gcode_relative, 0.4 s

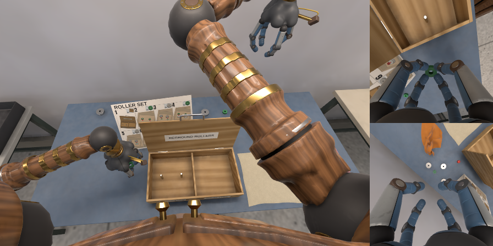R 713 -388 503, 0 0 -100, 0 100 0, 54, tips 0 -37 179, 37 0 179, 0 37 179, -37 0 179. L 344 240 174, 0 0 -100, -93 -38 0, 26, tips 0 22 179, 23 0 178, 0 -24 179, -23 0 178. Base. Camera 104 -2 924, 52 -4 -86, -7 -100 0

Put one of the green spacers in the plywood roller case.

T1 G91 G1 X0.3 Y-0.1 Z-0.2 A0.0 B0.0 C0.0 S54.3
T2 G91 G1 X-5.6 Y-60.6 Z6.5 A0.3 B0.2 C13.3 S11.8
T2 M100 (middle) 1.1 -0.2 0.3
T2 M100 (ring) -0.3 -1.6 0.5
